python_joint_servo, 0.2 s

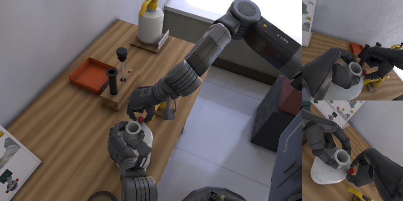R joints 107 18 -99 102 -113 70 -106, 491 33 192, 0 -1 -100, 96 27 -1, 10, tips 14 29 125, 16 64 125, 7 43 68, -9 40 61, -22 40 55. L joints 53 57 -56 118 58 -29 88, 489 85 200, 6 -91 -42, -100 -7 0, 37, tips 15 -21 124, 24 -72 125, 5 -74 125, -10 -43 56, -22 -42 51. Torso joints 285. Base. Camera 299 421 821, 24 -58 -78, -89 -45 6
right.servo_j([1.874, 0.311, -1.731, 1.772, -1.968, 1.226, -1.842])
right.gripper.move(0.010)
right.move_thumb(0.014, 0.029, 0.125)
right.move_index(0.016, 0.064, 0.125)
right.move_middle(0.007, 0.043, 0.068)
right.move_ring(-0.009, 0.040, 0.061)
right.move_little(-0.022, 0.040, 0.055)
left.servo_j([0.922, 0.998, -0.974, 2.065, 1.020, -0.512, 1.542])
left.gripper.move(0.037)
left.move_thumb(0.015, -0.021, 0.124)
left.move_index(0.024, -0.072, 0.125)
left.move_middle(0.005, -0.074, 0.125)
left.move_ring(-0.010, -0.043, 0.056)
left.move_little(-0.022, -0.042, 0.051)
torso.move(0.285)
base.move(0.000, 0.000, 0.000)

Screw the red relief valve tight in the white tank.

right.servo_j([1.853, 0.405, -1.719, 1.748, -1.805, 0.971, -2.373])
right.gripper.move(0.004)
right.move_thumb(0.015, 0.033, 0.125)
right.move_index(0.016, 0.060, 0.125)
right.move_middle(0.007, 0.044, 0.074)
right.move_ring(-0.009, 0.041, 0.066)
right.move_little(-0.022, 0.039, 0.060)
left.servo_j([0.925, 1.001, -0.972, 2.067, 1.024, -0.513, 1.542])
left.gripper.move(0.023)
left.move_thumb(0.018, -0.056, 0.112)
left.move_index(0.022, -0.054, 0.120)
left.move_middle(0.005, -0.055, 0.118)
left.move_little(-0.021, -0.041, 0.052)
torso.move(0.283)
